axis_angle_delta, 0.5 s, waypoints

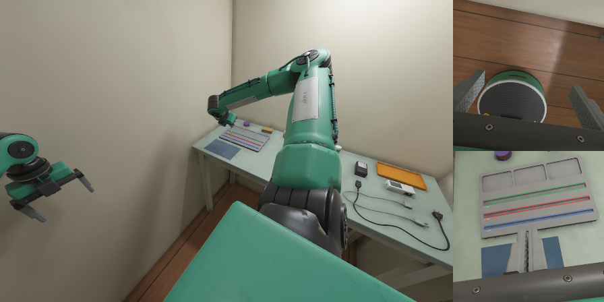R 501 -720 968, 0 -66 -75, -100 0 0, 2. L 657 -22 970, 0 0 -100, 0 -100 0, 110. Camera 103 -74 1385, 43 -65 -63, -83 -56 0

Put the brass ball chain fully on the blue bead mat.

right position: 0.2 1.1 -1.7; rotation: 0.99 -0.15 0.00 1.9; gripper: 0.5
left position: 0.0 0.0 0.0; rotation: -0.73 -0.68 0.07 0.1
